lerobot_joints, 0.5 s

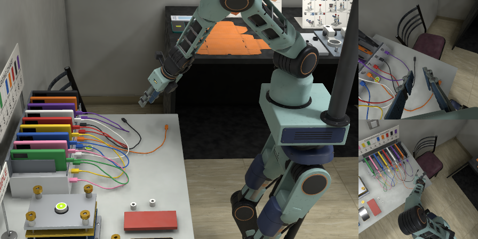R joints -33 42 -50 130 136 10 92, 493 -179 140, 39 -41 -82, -74 -68 -1, 32. Torso joints 419. Base. Camera 516 1396 1041, -8 -84 -53, -100 7 4
{"j1.pos": -33.1, "j2.pos": 42.5, "j3.pos": -49.7, "j4.pos": 130.3, "j5.pos": 136.4, "j6.pos": 10.1, "j7.pos": 91.8, "grip.pos": 23, "t1.pos": 419.1, "forward.pos": 0.0, "left.pos": 0.0, "turn_left.pos": 0.0}

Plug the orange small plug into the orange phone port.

{"j1.pos": -38.1, "j2.pos": 43.1, "j3.pos": -44.0, "j4.pos": 128.3, "j5.pos": 140.3, "j6.pos": -9.1, "j7.pos": 113.3, "grip.pos": 23, "t1.pos": 419.5, "forward.pos": 0.0, "left.pos": 0.1, "turn_left.pos": 0.0}
